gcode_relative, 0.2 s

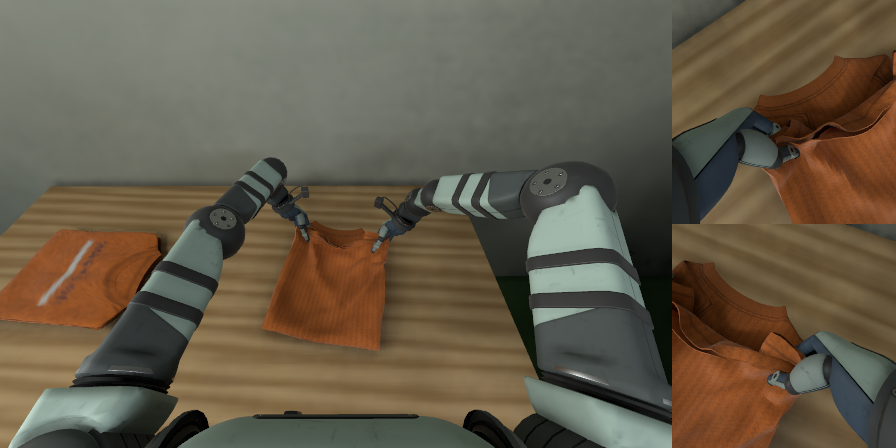R 523 -112 37, -52 53 -67, 73 -13 -67, 0, tips 12 29 105, 18 40 105, 3 41 106, -10 39 103. L 561 85 36, -68 -35 -65, -72 16 67, 0, tips 13 -32 105, 18 -42 106, 3 -41 107, -10 -38 102. Base. Head 0 52. Camera 132 -1 655, 61 0 -79, 0 -100 0

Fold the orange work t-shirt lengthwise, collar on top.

T1 G91 G1 X0.1 Y0.4 Z1.0 A0.0 B-0.2 C0.0 S0.0
T1 M100 (thumb) -0.6 -1.7 2.0
T1 M100 (index) 0.5 2.4 1.9
T1 M100 (middle) -0.2 1.5 0.4
T2 G91 G1 X0.1 Y-0.2 Z0.4 A0.0 B-0.2 C0.0 S0.0
T2 M100 (thumb) -0.4 1.8 2.4
T2 M100 (index) 0.0 -1.4 0.8
T2 M100 (middle) -0.2 -1.7 0.8
